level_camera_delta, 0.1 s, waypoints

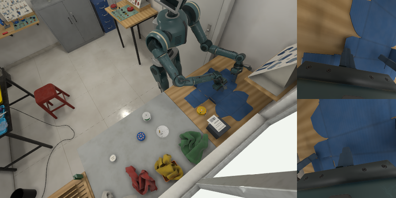R 524 1071 683, 46 88 -8, -77 35 -54, 0. L 651 1072 776, -3 90 -44, -77 -30 -56, 0. Base. Camera 1116, -9 86 51, 99 11 0

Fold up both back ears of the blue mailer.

R516516512500500500500 L484517488497500503500 B500500500
